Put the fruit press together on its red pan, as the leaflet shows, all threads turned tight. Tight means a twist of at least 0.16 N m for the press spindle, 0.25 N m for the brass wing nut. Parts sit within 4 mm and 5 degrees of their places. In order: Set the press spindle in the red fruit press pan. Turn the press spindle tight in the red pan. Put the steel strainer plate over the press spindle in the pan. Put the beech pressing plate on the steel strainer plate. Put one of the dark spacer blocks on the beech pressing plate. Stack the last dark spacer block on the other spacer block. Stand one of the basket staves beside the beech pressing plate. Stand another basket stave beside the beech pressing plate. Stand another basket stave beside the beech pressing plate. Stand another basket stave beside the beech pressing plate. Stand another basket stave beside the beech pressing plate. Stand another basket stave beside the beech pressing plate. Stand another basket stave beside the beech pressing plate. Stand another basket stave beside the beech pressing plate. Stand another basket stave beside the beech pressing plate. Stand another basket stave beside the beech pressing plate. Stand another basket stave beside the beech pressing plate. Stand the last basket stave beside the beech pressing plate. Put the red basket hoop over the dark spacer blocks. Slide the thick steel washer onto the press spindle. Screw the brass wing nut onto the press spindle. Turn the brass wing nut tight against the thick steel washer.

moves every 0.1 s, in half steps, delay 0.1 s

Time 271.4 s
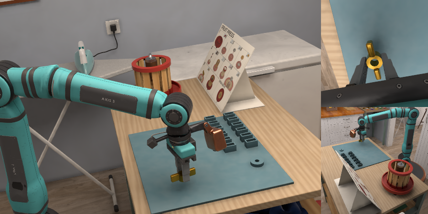C526 R498692525500600500460500592031

R476450662502492499500
R476450662502492499500
R476450662502490499500
R476452662503490501500
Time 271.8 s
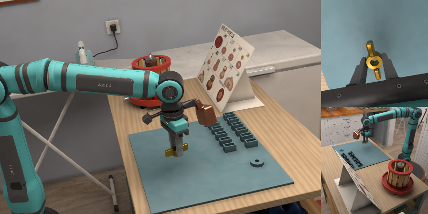C526 R495685551500600499456501590031

R477452662503490501500
R477452662503492501500
R477450662502492499500
R476452662502492499500
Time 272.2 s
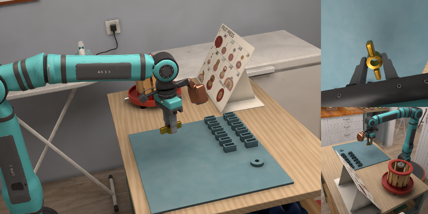C526 R491678577500600500451500587031

R476450662500492500500
R476452662501490502500
R477452662501490502500
R477452662503490501500
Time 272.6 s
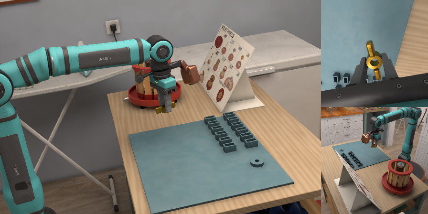C526 R488670602500600499447501585031

R477452662503492501500
R476452662502492499500
R475450661502492499500
R475452661502490499500
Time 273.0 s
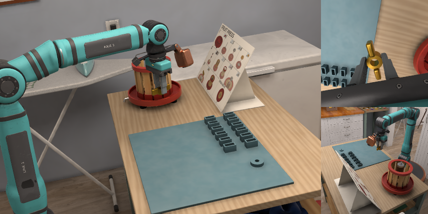C526 R484663628500600499443500582031

R477450660503490501500
R477452662501490502500
R477452662501492502500
R477452662500492500500
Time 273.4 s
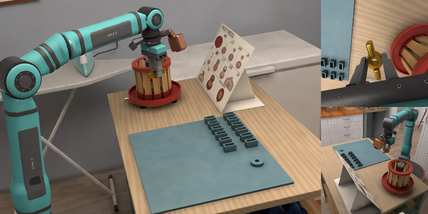C526 R481656654500600500439500579031

R477454660502492499500
R477456660502492499500
R477464651503490501500
R480472637501492502500
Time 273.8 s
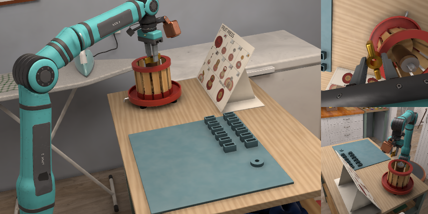C526 R477649680501600500435501576031

R484484607501494502500
R488494575
R491500541
hold
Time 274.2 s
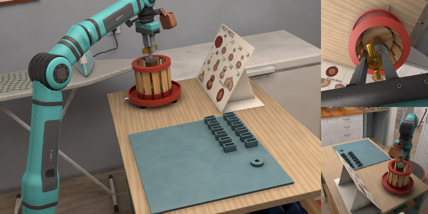C526 R475646699500600500432500574031

hold
hold
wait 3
R498494494
hold
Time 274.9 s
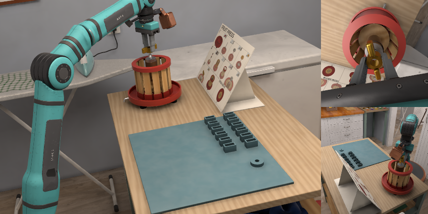C526 R474646702500600500432500574031

hold
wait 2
R499498498
R499502498
R501506497
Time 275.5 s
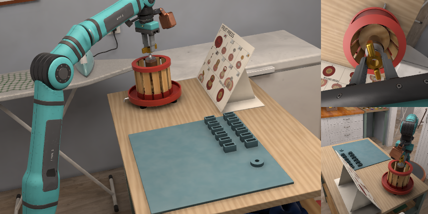C526 R474646701500600500432500574031

R499510498
R499510498
R497510499
R497510499
